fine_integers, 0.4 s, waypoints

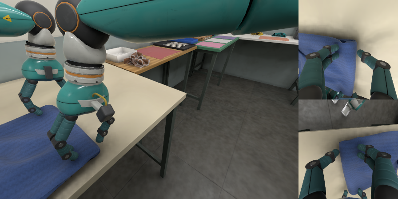R 361 141 821, -21 19 -96, -73 63 28, 45, tips 0 -32 146, 12 31 147, -12 30 147. L 494 310 821, -21 18 -96, 73 -63 -27, 45, tips 0 31 146, 12 -31 147, -12 -31 147. Base. Head 0 35. Camera 196 0 1059, 81 0 -58, 0 -100 0
36100,14090,82144,12507,-27325,-4026,4511,0,-3173,14552,1151,3050,14679,-1152,3046,14662,49390,30988,82094,-26254,-12046,1677,4468,0,3121,14592,1151,-3056,14715,-1152,-3059,14696,0,0,0,-12,6188

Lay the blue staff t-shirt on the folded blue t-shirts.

36165,14079,80514,12478,-27255,-4112,4536,0,-3161,14552,1152,3073,14679,-1151,2984,14660,49185,31131,80429,-26112,-11976,1769,4491,0,3106,14591,1152,-3016,14714,-1151,-3019,14695,-8,5,-3,-12,6193
